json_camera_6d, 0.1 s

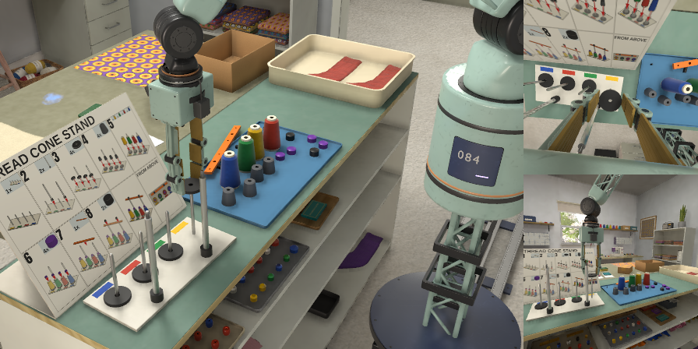R -168 5 1397, -1 84 54, 54 -45 71, 57. Base. Camera 931, 1 -84 -54
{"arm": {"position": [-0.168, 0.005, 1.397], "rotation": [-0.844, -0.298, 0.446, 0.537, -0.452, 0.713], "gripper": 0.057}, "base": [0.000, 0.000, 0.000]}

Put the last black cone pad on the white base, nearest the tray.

{"arm": {"position": [-0.168, 0.011, 1.400], "rotation": [-0.844, -0.298, 0.447, 0.537, -0.452, 0.712], "gripper": 0.051}, "base": [0.000, 0.000, 0.000]}
